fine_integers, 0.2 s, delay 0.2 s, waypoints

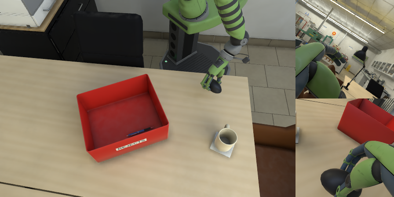R 491 -413 97, 11 -1 -99, -14 -99 -1, 57, tips 15 5 146, 23 77 144, 6 78 144. L 515 84 371, 5 -98 -18, -92 2 -40, 118, tips 15 27 141, 23 -110 144, 6 -110 144. Camera 837 -1009 978, -46 27 -84, 58 81 -6
49129,-41258,9665,31286,-2175,1657,5722,1516,525,14644,2333,7650,14375,615,7844,14381,51512,8444,37107,11308,-16499,14289,11810,1511,2746,14094,2316,-11017,14383,614,-11026,14371

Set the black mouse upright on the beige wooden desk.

49292,-40589,2409,31360,-2074,1717,4364,1771,4009,14750,2121,5155,13671,629,6355,13961,51486,8436,37117,11296,-16497,14298,11810,1511,2746,14094,2316,-11017,14383,614,-11025,14371
